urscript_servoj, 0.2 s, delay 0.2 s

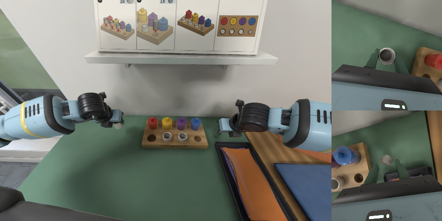R joints 123 47 -110 112 62 -62 68, 562 -212 80, 46 5 -88, 11 -99 0, 46. L joints 98 61 -78 118 -125 80 -112, 532 308 88, 46 8 -88, 16 -99 0, 41. Torso joints 413. Base. Head 8 42. Camera 193 12 506, 74 10 -67, 14 -99 0
servoj([2.1461, 0.8205, -1.9124, 1.9503, 1.0902, -1.0773, 1.1789]) # right
rq_move(149) # right
servoj([1.7028, 1.0698, -1.3536, 2.0651, -2.1872, 1.3886, -1.9613]) # left
rq_move(160) # left
set_torso([0.413])
set_base([0.000, 0.000, 0.0000])
set_head([0.1403, 0.7328])

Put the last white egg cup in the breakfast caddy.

servoj([1.7021, 0.8982, -1.3664, 2.1567, -2.2381, 1.5358, -1.7908]) # left
rq_move(171) # left
set_base([0.000, 0.000, -0.0001])
set_head([0.1410, 0.7338])
